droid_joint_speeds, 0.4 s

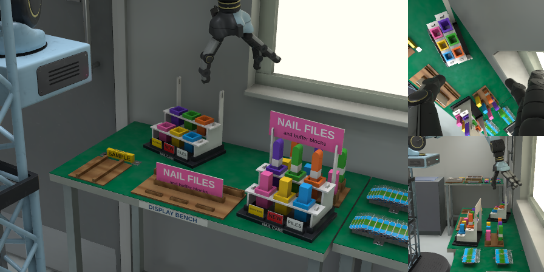R joints -31 64 -63 108 -99 -55 144, 728 -138 1058, 18 1 -98, 81 -57 14, 135, tips 0 -81 176, 30 119 162, 0 77 179, -30 125 157. Torso joints 718. Camera -756 -957 1605, 78 48 -41, 53 -85 2

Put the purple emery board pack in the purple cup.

[0.26, 0.01, 0.02, -0.05, 0.09, -0.06, 0.13, 0.28, 0.000, 0.019, 0.001, 0.000, 0.000, 0.000, 0.000, -0.034, 0.000, 0.000, 0.000, 0.000, 0.000]
